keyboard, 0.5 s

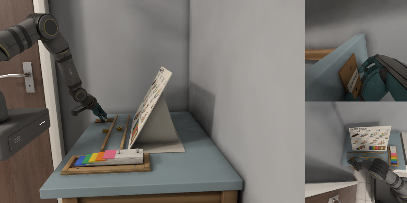R -244 320 1103, 56 83 2, -4 0 100, 32, tips 12 8 91, 13 70 92, 5 37 62. Base. Camera 1101, -1 20 98, 100 3 0

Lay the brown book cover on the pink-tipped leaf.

> r23 x16 thumb 0 4 0 index 0 -3 1 middle 0 0 -2
